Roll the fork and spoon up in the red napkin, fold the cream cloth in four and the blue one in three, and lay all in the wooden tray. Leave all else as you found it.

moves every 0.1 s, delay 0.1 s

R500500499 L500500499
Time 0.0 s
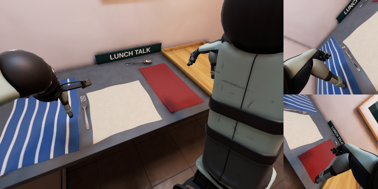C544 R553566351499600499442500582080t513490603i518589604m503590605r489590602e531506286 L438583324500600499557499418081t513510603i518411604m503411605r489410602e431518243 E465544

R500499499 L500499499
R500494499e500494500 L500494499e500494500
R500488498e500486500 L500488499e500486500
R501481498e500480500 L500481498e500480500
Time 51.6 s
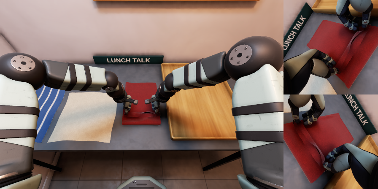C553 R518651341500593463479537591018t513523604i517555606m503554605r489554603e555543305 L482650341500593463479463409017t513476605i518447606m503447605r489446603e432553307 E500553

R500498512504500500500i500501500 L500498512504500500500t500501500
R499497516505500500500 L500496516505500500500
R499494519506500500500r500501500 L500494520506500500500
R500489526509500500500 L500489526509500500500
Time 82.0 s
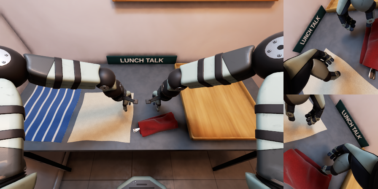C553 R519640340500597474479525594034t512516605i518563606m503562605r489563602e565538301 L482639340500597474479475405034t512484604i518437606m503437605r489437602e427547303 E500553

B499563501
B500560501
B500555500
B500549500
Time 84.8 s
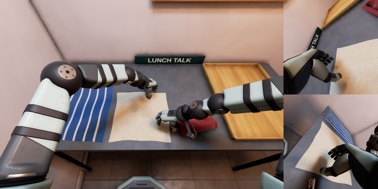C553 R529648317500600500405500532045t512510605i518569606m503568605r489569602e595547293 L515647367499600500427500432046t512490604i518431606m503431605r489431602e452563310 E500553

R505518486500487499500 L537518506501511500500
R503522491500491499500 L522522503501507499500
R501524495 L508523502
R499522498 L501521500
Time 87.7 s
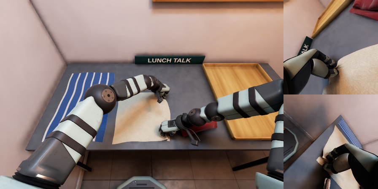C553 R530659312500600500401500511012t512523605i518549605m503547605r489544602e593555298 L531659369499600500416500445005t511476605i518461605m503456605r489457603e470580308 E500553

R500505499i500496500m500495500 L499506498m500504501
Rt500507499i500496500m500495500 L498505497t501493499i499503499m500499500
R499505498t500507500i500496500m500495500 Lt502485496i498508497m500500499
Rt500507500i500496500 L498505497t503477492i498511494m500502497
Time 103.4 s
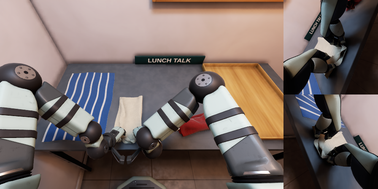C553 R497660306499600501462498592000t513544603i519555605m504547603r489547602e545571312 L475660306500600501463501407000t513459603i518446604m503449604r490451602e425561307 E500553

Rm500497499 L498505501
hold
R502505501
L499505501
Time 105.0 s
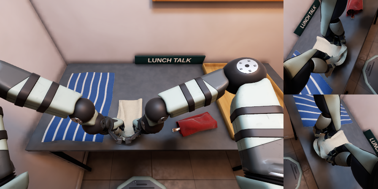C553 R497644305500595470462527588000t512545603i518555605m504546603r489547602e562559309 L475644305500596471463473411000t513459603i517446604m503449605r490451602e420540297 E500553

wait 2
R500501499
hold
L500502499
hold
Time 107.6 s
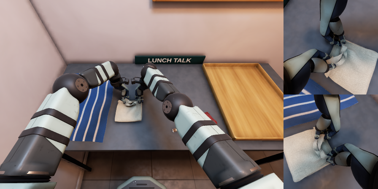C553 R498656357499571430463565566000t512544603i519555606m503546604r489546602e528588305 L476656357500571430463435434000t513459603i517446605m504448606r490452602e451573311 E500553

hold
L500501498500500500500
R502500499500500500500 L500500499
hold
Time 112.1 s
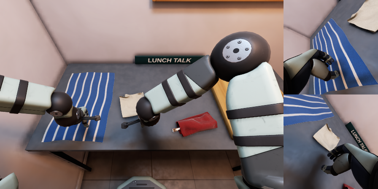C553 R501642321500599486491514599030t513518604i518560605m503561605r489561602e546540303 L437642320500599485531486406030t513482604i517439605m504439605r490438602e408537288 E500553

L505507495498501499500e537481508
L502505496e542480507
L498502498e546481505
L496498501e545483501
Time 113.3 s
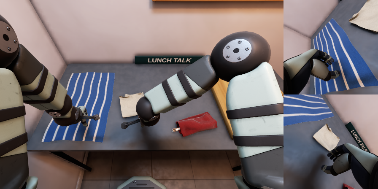C553 R501642321500599486491514599030t513518604i518560605m503561605r489561602e546540303 L435641320500599486531487406030t513482604i517439605m504439605r490438602e446523291 E500553

hold
B500504501
B501514504
B502528507
B502542510
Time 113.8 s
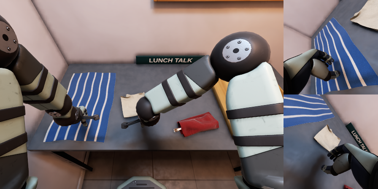C553 R500642321499599486491514599030t513518604i518560605m503561605r489561602e545540303 L434641320500599486532487406030t513482604i517439605m504439605r490438602e445523291 E500553

B502551513
B502555514
B503553514
B502548512
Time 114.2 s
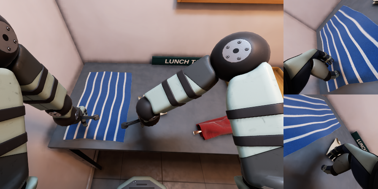C553 R501642321500599486491514599030t513518604i518560605m503561605r489561602e550540302 L435642320501599486531486406030t513482604i517439605m504439605r490438602e450523291 E500553

B502538510
B501526507
B501512504
hold
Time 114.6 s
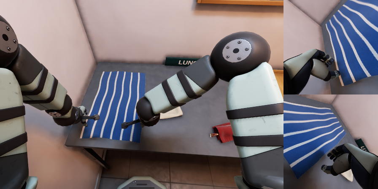C553 R502642321500599486491514599030t513518604i518560605m503561605r489561602e548540303 L436642320501599486531486406030t513482604i517439605m504439605r490438602e448523291 E500553

hold
hold
hold
hold
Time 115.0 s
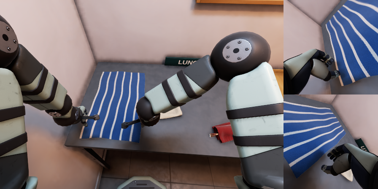C553 R501642321499599486491514599030t513518604i518560605m503561605r489561602e545540303 L435642320500599486531487406030t513482604i517439605m504439605r490438602e445523291 E500553

hold
hold
hold
hold
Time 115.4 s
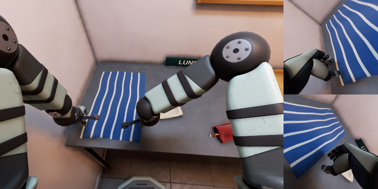C553 R501642321500599486491514599030t513518604i518560605m503561605r489561602e545540303 L435642320500599486531487406030t513482604i517439605m504439605r490438602e446523291 E500553

hold
R492509488500497501500t500496500i500504500m500504500r500504500 L498509492t500503500i500497500m500497500r500497500
R483518478500495501500t500493500i500508500m500507500r500507500 L496518485t500507500i500493500m500493500r500494500
R478524472500494501500t500493500m500507500r500507500 L494524480501500501500t500507500i500493500m500493500r500493500
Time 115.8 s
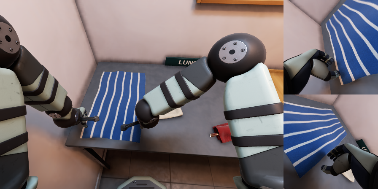C553 R499644318499599486488514598034t513516604i518562605m503563605r489563602e544541303 L434644319500599486531487406033t513483604i517438605m504437605r490437602e445524292 E500553

R478525473502494501500 L494526481502501501500
R486525480505495500500 L496525486504501500500
R494525488507497500500e476528502 L499524491507500500500
R498522495508499500500e484532504 L500522496509500500500t500501500
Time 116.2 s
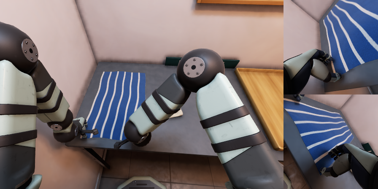C553 R492654309500600491481509598045t513511604i518568605m503568605r489569602e531549303 L433654312500599490531491405045t512489604i517432605m504432605r490431602e442534299 E500553

R500520498508500500500e488532504 L501519498508500499500
R500512499e491520501 L501512499505500499500
Re497507500 L500505498
Ri500501501 L501504498500500500500
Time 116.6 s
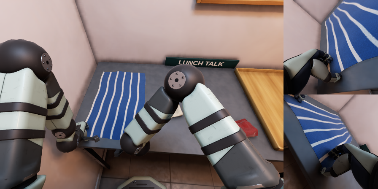C553 R491660309500600500481500598045t513510604i517568605m503568604r489569602e525559305 L433660313500600500531500405045t512490604i517432605m504432604r490431602e441545305 E500553

R501504498499500500500m500501501
hold
Lm500499501
Rt500502500i500499500m500499501r500498500 Lt500498500i500502500m500501501r500502500
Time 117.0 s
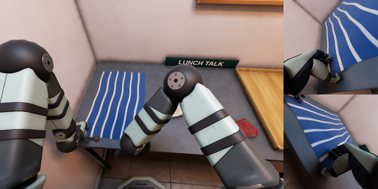C553 R491659309499600501481499598045t513510604i517568605m503568605r489569602e525559305 L433660313500600500531500405046t512490604i517431605m504432604r490431602e441545306 E500553

R500505499t500506500i500495500m500496500r500495500e504505503 L500504499t500495500i500505500m500504501r500505500
Rm500495500e506508504 L500505499
Ri500495500r500495500e508510505 Lt500495500i500505500m500504500r500505500
R501505498t500504500i500495500m500496500r500495500 Li500505500m500504500r500505500
R501505499i500495500m500496500r500495500 Lt500495500m500504500r500506500
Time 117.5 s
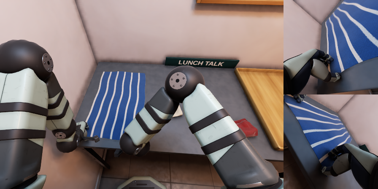C553 R491659310499600501481499598038t513514604i517566605m503565605r489564602e526561306 L432660313500600500531500405040t512488604i517436605m504435605r490436602e441545306 E500553

Rt500504500i500495500m500496500r500495500 L500505500i500504500m500504501r500506500
Rt500504500i500495500m500496500r500495500 Li500504500m500504501r500506500
R501505499t500504500i500495500m500496500r500495500 L500505500t500495500i500504500m500504501r500506500
Rt500504500i500495500m500496500r500495500 Lt500494500i500504500m500504500r500506500
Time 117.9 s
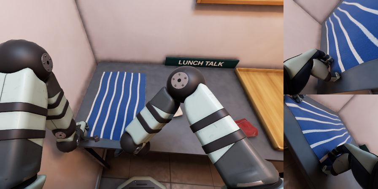C553 R491659310499600501481499598032t513517604i517563605m503561605r489558602e527562306 L432660313500600500531500405035t512487604i517440605m504439605r490443603e441545306 E500553

Rt500504500i500495500m500496500r500495500 L501505500i500504500m500504500r500506500
R501505499t500505500i500495500m500496500r500495500 Lt501494500i500504500m500504501r500506500
Rt500505500i500495500m500496500r500495500 L500505500t501494500i500504500r500506500
Rt500505500i500495500m500496500r500495500 Lt501493500i500504501m500504501r500506500
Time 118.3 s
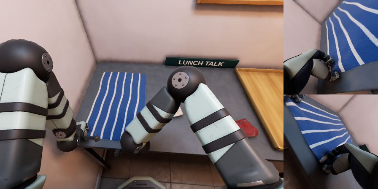C553 R491659310499600501481499598025t513520605i517558605m503557605r489552602e528562306 L433660313500600500531500405027t512485605i517445605m504445605r490451603e441545306 E500553

R501505500t500506500i500495500m500496500r500495500 L500505500t501493500i500504501m500504501r500506499
Rt500506500i501495500m500496500r500494500 L500505501t501492499i500505500m500504500r500506499
Rt500507499i501495500m500495500r500494500 Lt500493500i501506500m500505500r500506500
Rt500508499i500495500m500495500r500494500 Lt500494500i501506500m500505500
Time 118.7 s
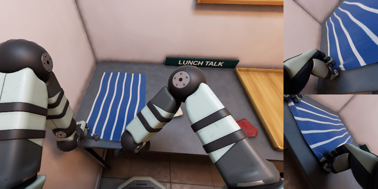C553 R491659310499600500481500598017t513523605i517553605m503552605r489545602e528562306 L433659314500600501531501405016t513478605i517450606m504450605r489458602e441545305 E500553

R501505500i500495500m500495500r501495500 Lt500495500i500505500
R501505500t500505500i500495500m500496500 Lt500493499i500506499m500504500
Rt499505500i500495500m500496500 L500506500t500492500i500506499m500504501
Rt499505500i500495500m500496500 Lm500504501
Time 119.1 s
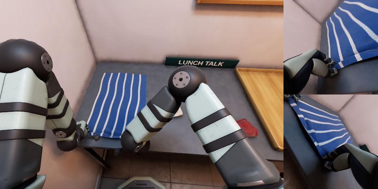C553 R491659310499600500481500598004t513530605i518546605m503546605r490539603e528562306 L433659314500600500531500405006t513474605i518457606m504455605r489462603e441544305 E500553

Rt499506499i500495499m500495500 Lt500491499m500504500
Rt499505500i500499500m500495500 Lt500489499i500502499m500504500
R501504499498500499500t499505499i500497499m500499500 L499504500499500500500m499500500
R501496497495500499500t500514495i499492497m500497498 L499496498496500501500t501483495i499507497m500503498
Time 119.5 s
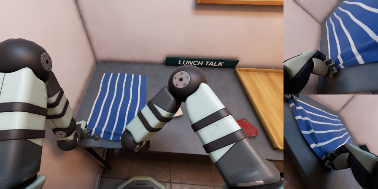C553 R491659311499600500481500598001t513530606i518544606m503543606r490539603e528562307 L433659314501600500531499405000t512473606i518460605m504460605r489462603e441544305 E500553

R501486494491500500500t501523491i499486495m501494497e520488504 L499486496492500501500t503474490i498511495m501506497
R501477491488500501500t502527488i498483493m501491496e528480504 L500476493489500501500t503469486i497514493m501508496
R501473488487500501500t502526488i497484493e525473500 L500473488487500501500
R499473485485500501500t501526488e523474498 L500474484485500502500
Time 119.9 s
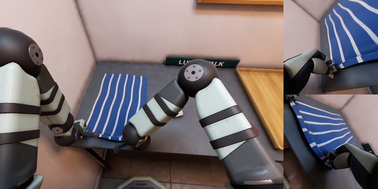C553 R492654307499599489481511598000t514533605i521543606m503544606r490539603e535557307 L433654311500599489531490405000t512470606i518461605m504460605r489462603e442535300 E500553

R498477484485500501500i497484493m501491495 L499477484485500501500
R499487489490500501500 L499486490491500501500
hold
L500501498
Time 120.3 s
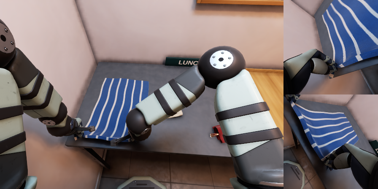C553 R491645302498596471481528594000t513533605i518543606m504544606r490539603e543549307 L432645306498596472531473409000t512469606i519460605m503460605r489462602e444523291 E500553

hold
R501501499
hold
hold
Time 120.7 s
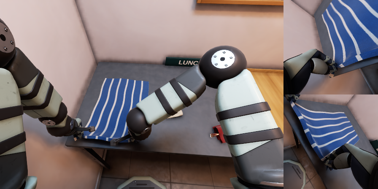C553 R491645302498596471481528594000t513533605i518543606m504544606r490539603e543549306 L432645305498596471531473409000t512469606i519460605m503460605r489462603e444523291 E500553

L500502499
hold
hold
L501501500500500500500
hold
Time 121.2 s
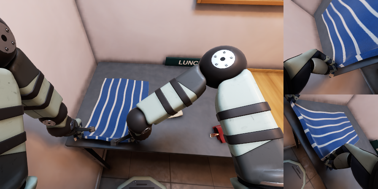C553 R491645302498596471481528594000t513533605i518543606m504544606r490539603e544549306 L432645305498596471531473409000t512469606i519460605m503460605r489462602e444523291 E500553

R502501508499500500500t502524490i498486494m500491496 L502501508499500500500t503474489i497513493
R505501523497500500500t502522491i498487494m500492496 L505501523497500500500t503476491i497512495m501506497
R509502536495500501500t502520492i499487495 L509502538495500500500t502478491
R511503543494500501500t502519493i500487495m501493496 L511502545494501501500t502479492i498511495
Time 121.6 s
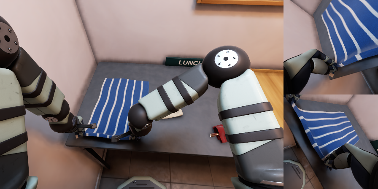C553 R492645306498595469481530593000t512534605i516544606m503544607r490539603e547550307 L433645310498595469531471409000t512468606i519459605m503460606r489462603e446524292 E500553

R511503546494500501500t502518493 L511502547493501501500t502480492
R510502545494500500500i496489495 L510502546494500501500m500506497
R510502544494500500500e508511503 L510502546494500500500t503481493
R510502545494500500500t502517494 L510503546494500500500
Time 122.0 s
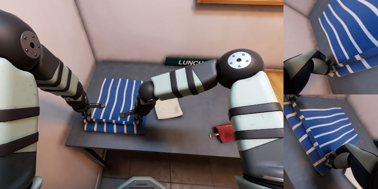C553 R496645324497592460480539590000t513534605i519543606m503545607r490539603e555552308 L437645328497592460531463412000t511469606i515459605m503460606r489462602e450529296 E500553

R510504544493500501500 L509505545493500501500i502511495m501505497
R508508540491500501500i496489496 L508508542491501501500i502511496
R506513535489500501500 L506513536489501501500
R504518528487500501500 L503518529487500501500m502505498
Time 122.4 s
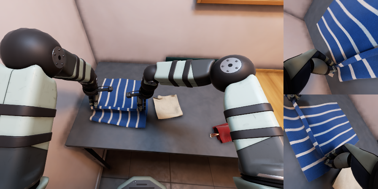C553 R499647342496587450480548585000t513534605i521543606m504545607r490539603e553558310 L441647347496587450531454417000t511469606i516459605m502460606r489462602e452540303 E500553

R503520522486500501500 L502519522486500501500
R502519517487501501500 L502518517487500501500i497509496
R501515514489501501500m500492497e458543491 L502516514489501501500
R499508509494500501500t501516494 L502511508493501501500
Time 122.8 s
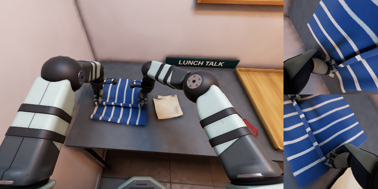C553 R501654351495575434480564574000t513534605i521543606m504545607r490539603e538572309 L442654357496575434532439428000t512469606i520460605m504460606r489462602e454560309 E500553

R498501503498499500500
Rt501517494
R501500498
hold
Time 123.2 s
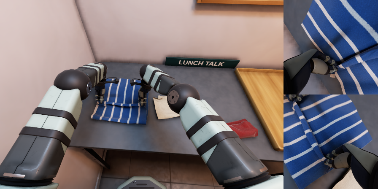C553 R501656354495570429479569570000t513534605i521543606m503544607r490539603e531580307 L442656359495571430532434432000t512468606i520460605m504460606r489462603e454569311 E500553

hold
hold
R502500499
hold
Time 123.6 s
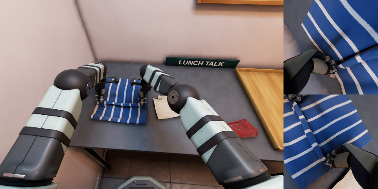C553 R501656354495571429479569570000t513534605i521543606m503544607r490539603e531580307 L442656359495571430532435432000t512468606i520460605m504460606r489462602e454569310 E500553

hold
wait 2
Rt501515495i496490496m501494497r499501500 L500500499t502483494i497508496m500504497r500499500
R500499499t500505498i497497499m501501498r499508501 L500499499t501493497i498500499m499496499r499492500
Rt500491499i498509500m500513499r499520502 Lt500507499i499488501m499484501r499484501
